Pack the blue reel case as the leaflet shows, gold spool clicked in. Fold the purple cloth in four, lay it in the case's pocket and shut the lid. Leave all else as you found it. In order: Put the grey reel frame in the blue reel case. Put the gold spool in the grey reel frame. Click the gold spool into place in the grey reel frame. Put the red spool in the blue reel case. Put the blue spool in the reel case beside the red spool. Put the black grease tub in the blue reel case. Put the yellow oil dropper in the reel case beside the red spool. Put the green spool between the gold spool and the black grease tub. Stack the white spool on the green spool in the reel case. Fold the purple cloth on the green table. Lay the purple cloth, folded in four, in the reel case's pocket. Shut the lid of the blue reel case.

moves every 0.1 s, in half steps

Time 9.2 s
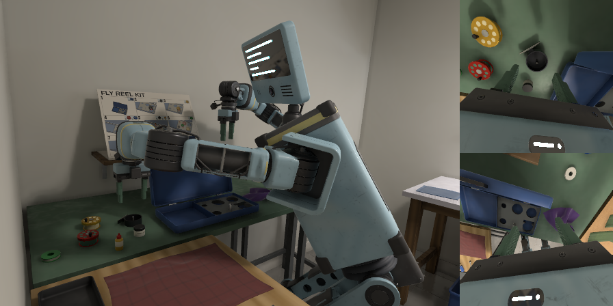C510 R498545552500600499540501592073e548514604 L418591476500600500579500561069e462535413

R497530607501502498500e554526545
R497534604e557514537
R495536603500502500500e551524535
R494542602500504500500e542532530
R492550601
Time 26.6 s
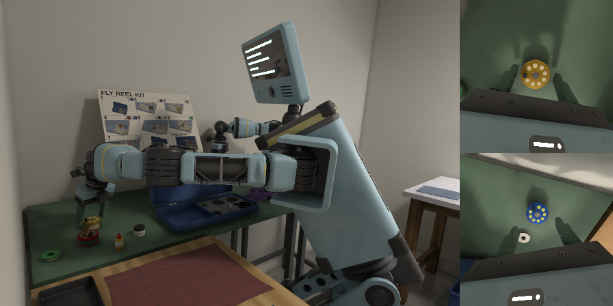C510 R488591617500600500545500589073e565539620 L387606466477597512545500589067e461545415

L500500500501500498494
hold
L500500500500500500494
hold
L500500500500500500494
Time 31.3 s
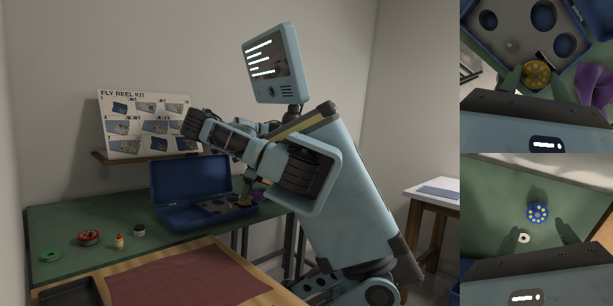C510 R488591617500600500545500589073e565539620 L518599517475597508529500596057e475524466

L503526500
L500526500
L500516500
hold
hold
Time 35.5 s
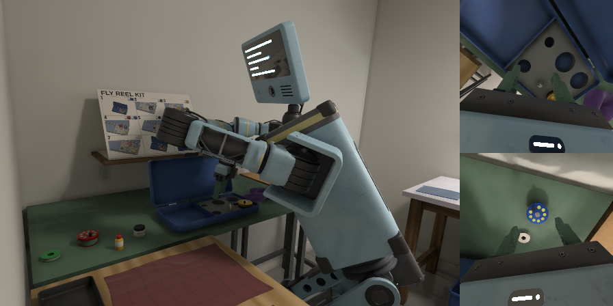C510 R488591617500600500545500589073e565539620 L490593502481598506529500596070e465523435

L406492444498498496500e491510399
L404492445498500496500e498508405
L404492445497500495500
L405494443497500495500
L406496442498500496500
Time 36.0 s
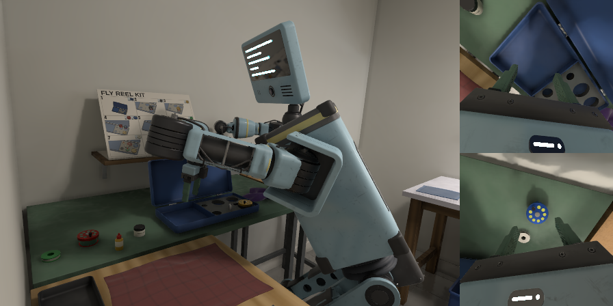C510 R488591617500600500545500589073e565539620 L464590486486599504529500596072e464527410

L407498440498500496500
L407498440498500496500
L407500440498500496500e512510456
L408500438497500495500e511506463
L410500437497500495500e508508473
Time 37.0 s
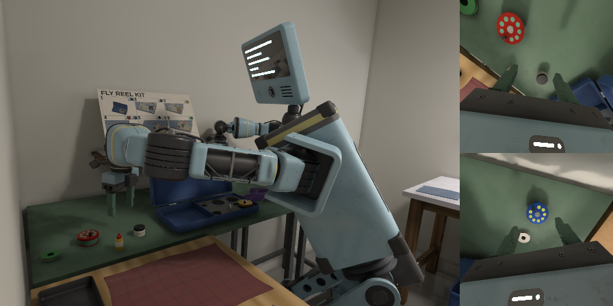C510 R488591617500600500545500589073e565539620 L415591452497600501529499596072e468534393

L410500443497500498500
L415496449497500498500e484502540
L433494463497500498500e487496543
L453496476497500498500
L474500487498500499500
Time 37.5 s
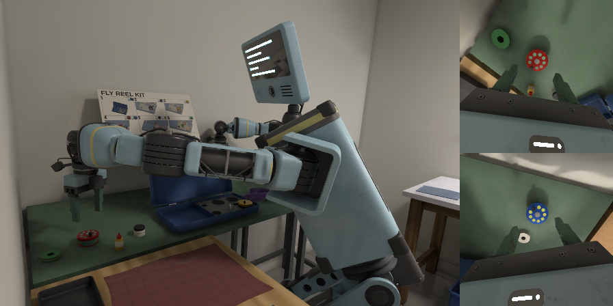C510 R488591617500600500545500589073e565539620 L398591441501600500529500596072e464535402

hold
hold
hold
hold
hold
L500514503
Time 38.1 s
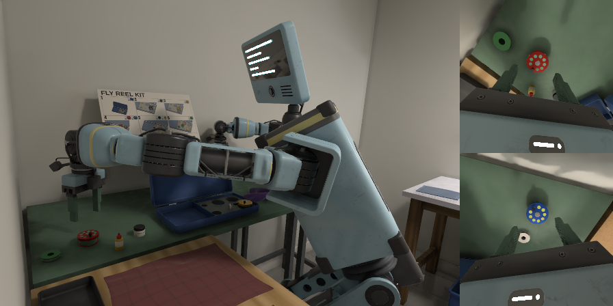C510 R488591617500600500545500589073e565539620 L397591441500600500529500596072e464536403

L500532503
L503546502
L503552502
L503546502
L502540501
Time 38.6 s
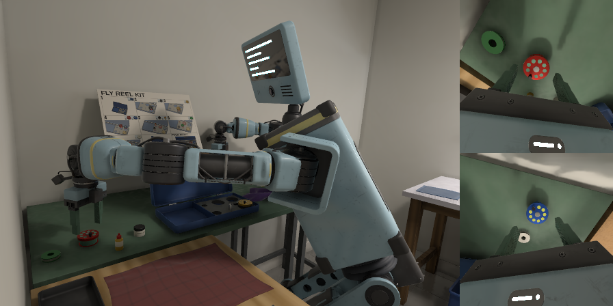C510 R488591617500600500545500589073e565539620 L398602441500600500529500596072e464541403

L500534500
L500530500
L500516500
L500506500
hold
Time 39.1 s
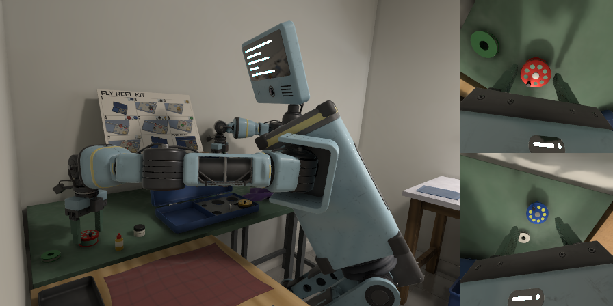C510 R488591617500600500545500589073e565539620 L398608441500600500528500596072e464544403

L500500500500500500494
hold
L500500500500500500494
hold
L500500500500500500494
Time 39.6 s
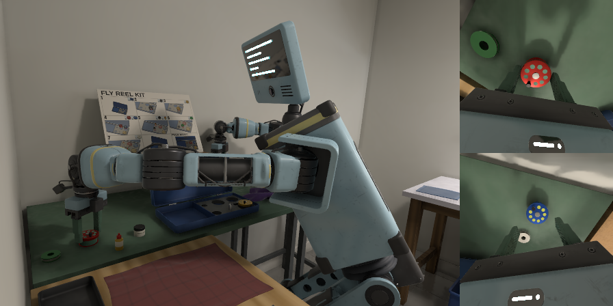C510 R488591617500600500545500589073e565539620 L398608441500600500528500596058e464544403

hold
L500500500500500500494
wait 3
L506480505
L516462515e505476491
L540458536e507468485
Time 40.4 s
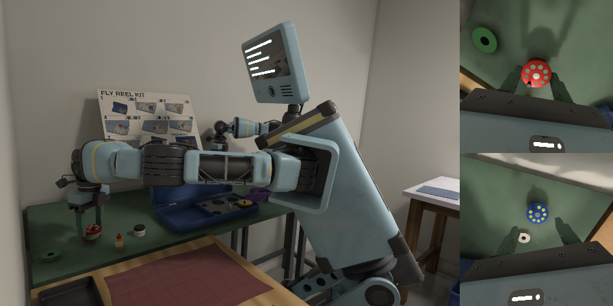C510 R488591617500600500545500589073e565539620 L400603444500600500528500596057e464541402

L562464557e508470483
L575470569
L581472571501500498500
L583474573
L583474573e501480508
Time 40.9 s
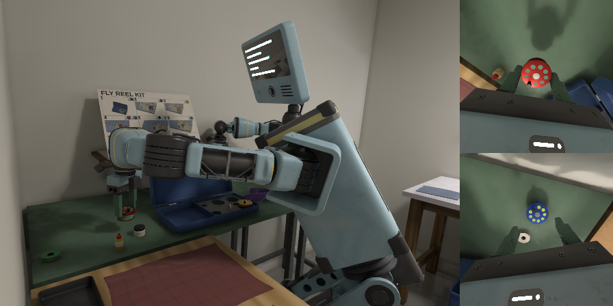C510 R488591617500600500545500589073e565539620 L421595462500600500529500596057e465536400

L584478571e498478519
L585480569e496482525
L585482569e496482528
L585482569e496478535
L587490568
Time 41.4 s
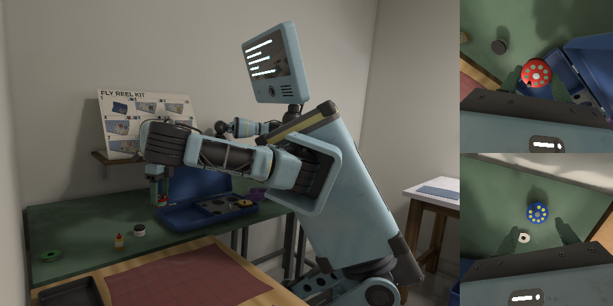C510 R488591617500600500545500589073e565539620 L441590479500600499529501596057e464530406

L588490569
L588494569
L588498569503500500500e497486559
L587504571e499486563
L585506569e500494574
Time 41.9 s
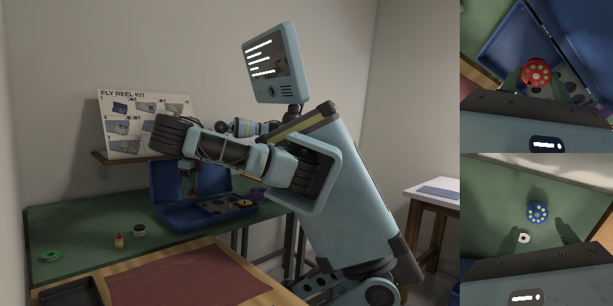C510 R488591617500600500545500589073e565539620 L467589500500600500528500596057e463526422

L583510573e504494582
L580514576
L574514574
L570514570
L554512558
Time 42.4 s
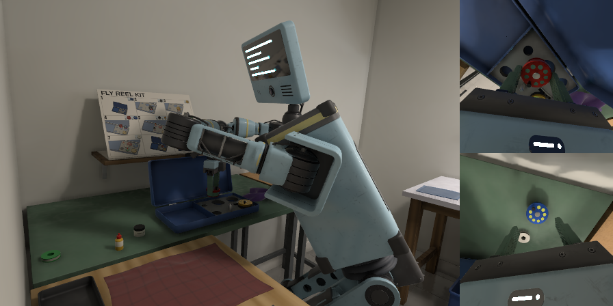C510 R488591617500600500545500589073e565539620 L487593520500600500529500596057e465527445

L536508541e514500547
L518504522e510494526
Le504496508
hold
hold
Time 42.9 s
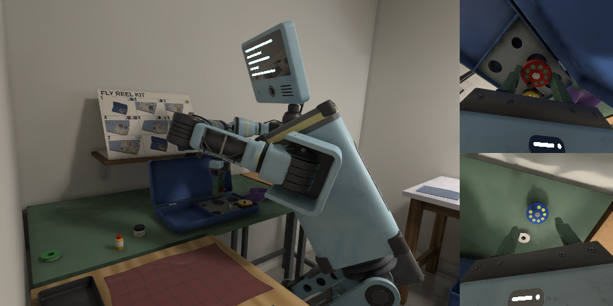C510 R488591617500600500545500589073e565539620 L491594524500600500528500596057e468526452

hold
hold
L503516500
L503530500
L503532500
L503526500
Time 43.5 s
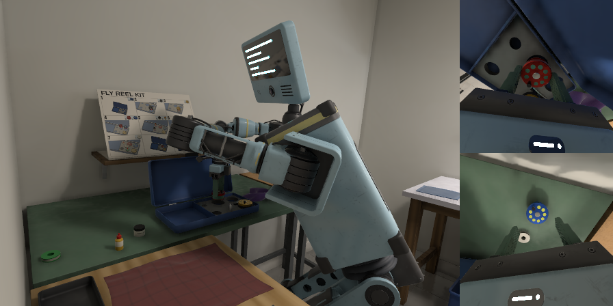C510 R488591617500600500545500589073e565539620 L491599524500600500528500596057e467529452

L503524500
L502526501
L500528500
L500526500
L500516500
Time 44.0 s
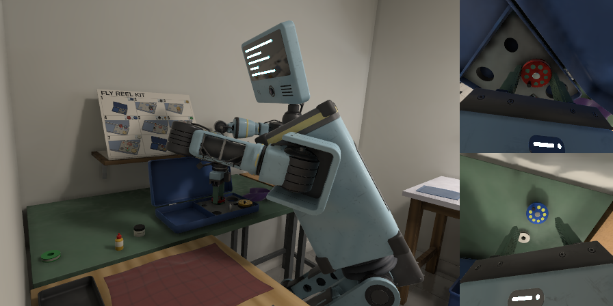C510 R488591617500600500545500589073e565539620 L491606524500600500528500596057e467533453

hold
hold
R499516502500502500500 L500502500500500500510
R499532502 L500498500500500500506
R500546503 L500480500
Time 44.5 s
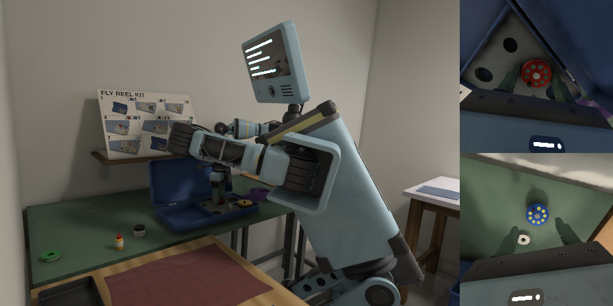C510 R488594617500600500546500589073e565540620 L491606524500600500528500596063e467534453

R500550503 L497458498500500500494
R500548503 L486442479e496464469
R500540503 L472436458500500500494e490462444
R500534500 L454446439501494498500e486470423
R500528500500500500494 L438464426498488499500e485482409
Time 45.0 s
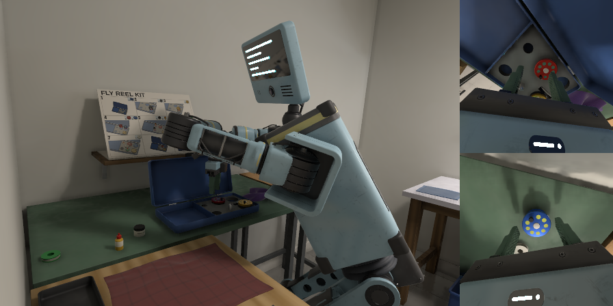C510 R488606618500600500546500589073e565545620 L486592516500600500527500596051e465526442

R500516500 L429480422498484499500e488492409
R500506500500500500494 L428492423500482500500e492498410
L426500422500480500500
R501500498500500500494 L425502424498480499500
L424504422497480500500
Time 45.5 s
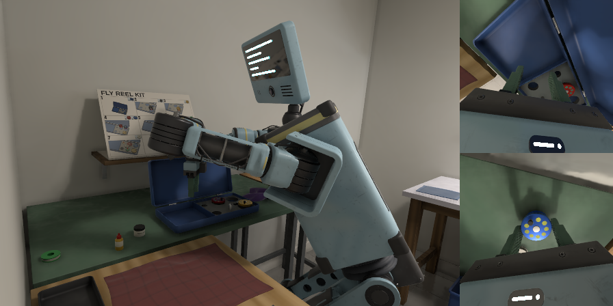C510 R488608617500600500546500589058e565546620 L466590495501600500510499599051e463526418

R500500500500500500494 L425504424499480502500
L425502424499482502500e511504430
L425502424500482500500
L425500424500480500500
L428502423500480500500
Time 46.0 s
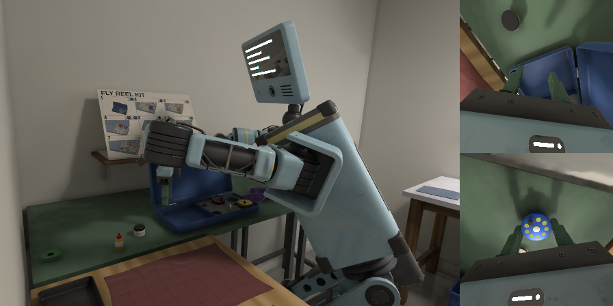C510 R488608617500600500546500589057e565546620 L446591473501600500492500600051e466529399

L431500426499482502500
L435498431499482502500e514504463
L448498446499486502500e510496477
L464498462500490500500
R499500502 L482500481500494500500
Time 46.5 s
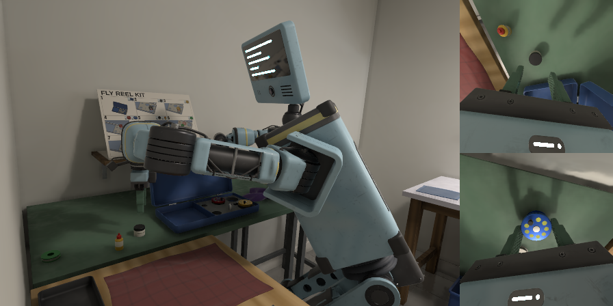C510 R488608617500600500546500589057e565546620 L431590457500600501478500598051e470531391

hold
L500500500
hold
hold
R504480495
R510460487500498500500
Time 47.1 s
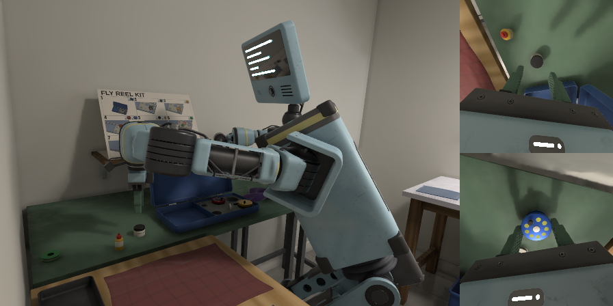C510 R488607617500600500546500589057e565545620 L431590456500600500477500597051e470531390

R526454464500496500500
R544458441498492499500 L500500500
R554458428500490500500
R558458423500490500500
R557460420498490499500
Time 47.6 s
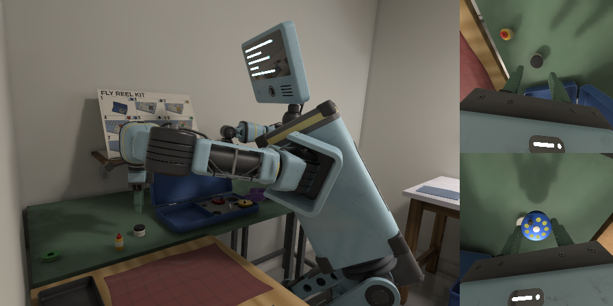C510 R499595602499600501540500592057e574541623 L431590456500600500477500597051e470531390

R557460418498490499500e525482504
R554462415498490499500e514478501 Le500500500
R552464414498490499500
R549466411500490497500
R543466409498490499500
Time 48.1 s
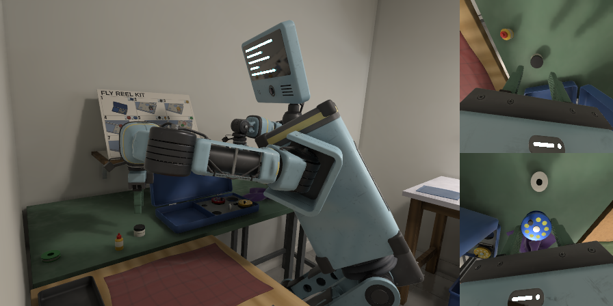C510 R514585580500600501531499595057e578537623 L431590456500600500477500597051e470531390

R535474403498490499500
R528480400500490500500e450470483
R515492397500490500500
R499504398498492499500
R476520405498492499500
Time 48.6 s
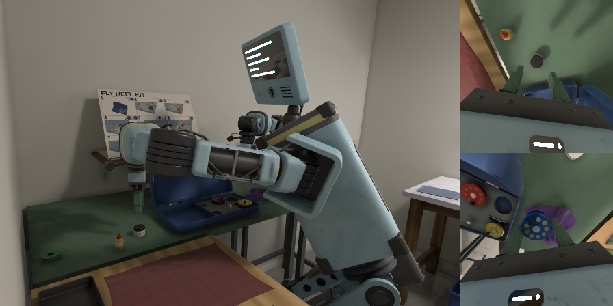C510 R520581553500600501522499597057e562531618 L431590456500600500477500597051e470532390

R460538415498490499500
R450548431499490502500e413510452
R448550444499490502500
R454540461499492502500
R465530473
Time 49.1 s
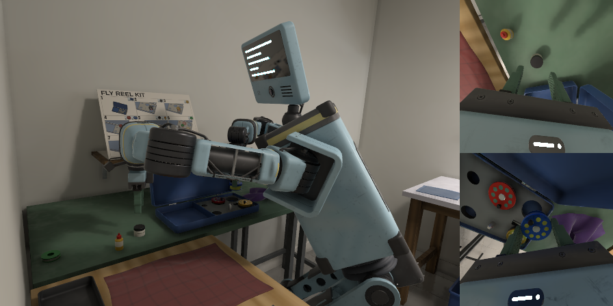C510 R508593536501600500514500599057e540534606 L431590456500600500477500597051e470531390

R481516485499498502500
R495506496500498500500
hold
hold
hold
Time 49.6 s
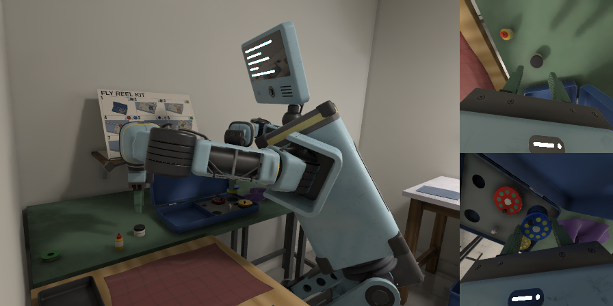C510 R506595534500600500513500599057e538535604 L431590456500600500477500597051e470531390

R500514503
R501528506
R501532506
R502526504
R502524501
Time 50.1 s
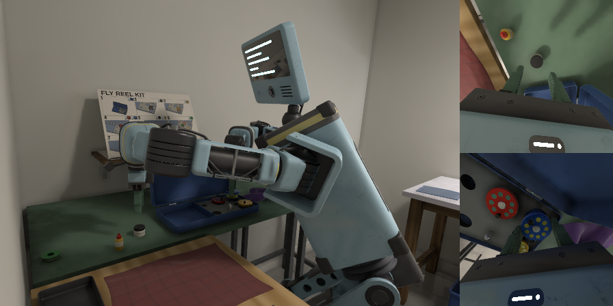C510 R506601535500600500513500599057e538539605 L431590456500600500477500597051e470531390

R501524498
R500526500
R500526500
R500516500
hold
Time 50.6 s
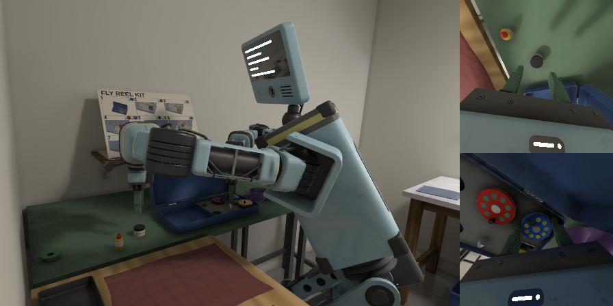C510 R506607535500600500513500599057e538543605 L431590456500600500477500597051e470531390

R500500500
hold
R500500500500500500510 L500502500
R500500500500500500506 L500516500
R500496500e502490501 L502532501
R500480500 L502546501
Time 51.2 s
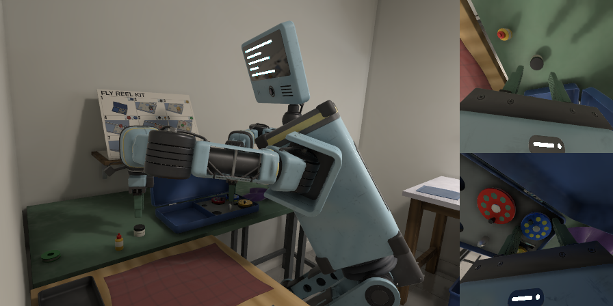C510 R506606535500600500513500599063e538542605 L431595457500600500477500597051e469533390

R503462502500500500497 L500552503
R525450514 L500550500
R543444529 L500540500
R554446548 L502532501
R557452563 L502530501500500500497
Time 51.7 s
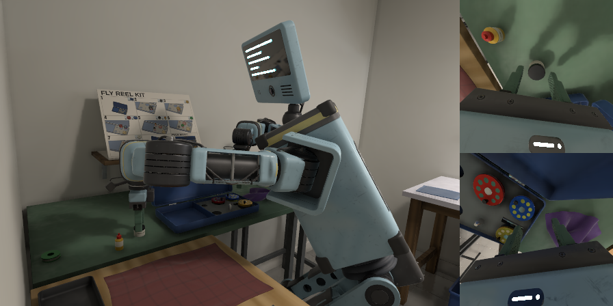C510 R515593543500600500513500599060e547535611 L431606457500600500477500597051e468538391

R548460578e602482552 L500518500
R533466587 L500506500500500500497
R513474594
R494484599 L500500500499500502497
R473496596
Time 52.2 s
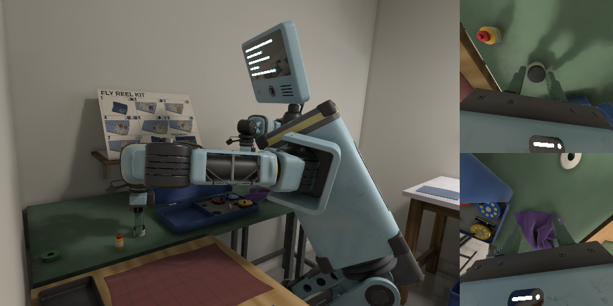C510 R520585567500600500513500599060e573535622 L431608457500600500477500597042e468539391

R458504592 L500500500500500500497
R447514588
R440522580e497506500 L500500500500500500497
R439528569 Le499490502
R439530559 L500500500500500500497
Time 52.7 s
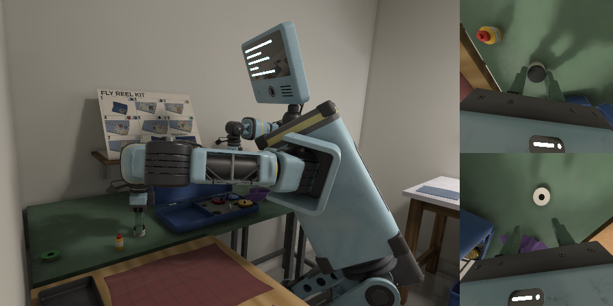C510 R505590588501600500513500599060e575538623 L431608457500600500477500597034e468538391

R451530543
R465524528 L500500500500500500497
R482512514
hold
R498500499
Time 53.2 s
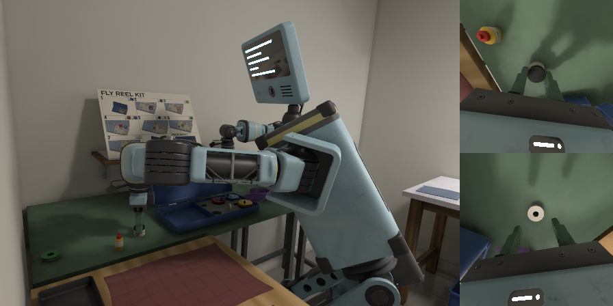C510 R498594594500600500513500599060e571540622 L431608457500600500477500597033e468538391

hold
hold
hold
L505480504
L514460508
L538450522
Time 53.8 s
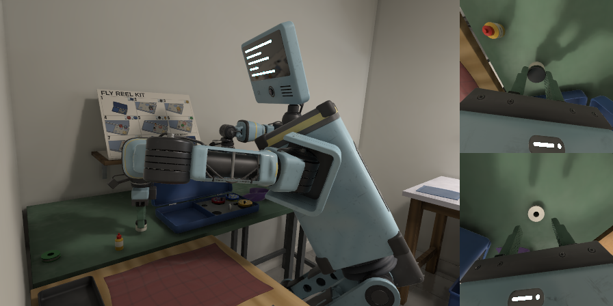C510 R498594594500600500513500599060e571540622 L432604458500600500477500597033e468536391

L564454538
L580458547
L586464552
L591472553e493476528
L592480554501500498500e492476537
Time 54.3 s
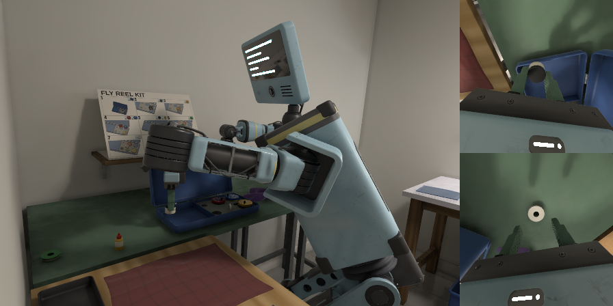C510 R498594594500600500513500599060e571540622 L455593471499600500477500597033e468530395

L591490556e490476545
L591498559
L588504559
L588508559
L584506558e491490577
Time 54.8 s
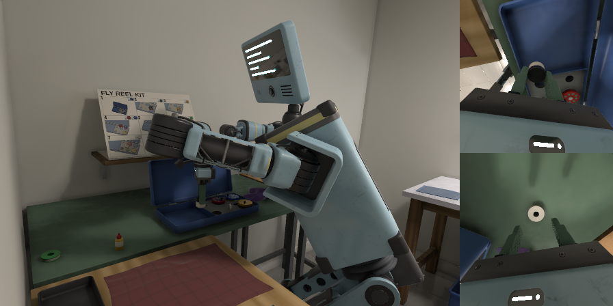C510 R498594594500600500513500599060e570540622 L479593487499600500477500597033e464526411

L579504554e495488575
L562502544e499490563
L545502530e500494543
L523502516501500498500e501494521
Le501498506
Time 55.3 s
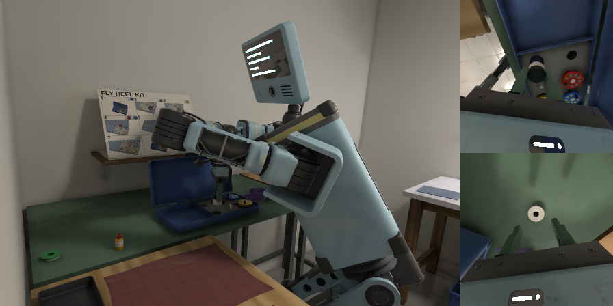C510 R498594594500600500513500599060e571540622 L492594496500600500477500597033e464524426

hold
R500500500
hold
hold
L500516500
L499530502
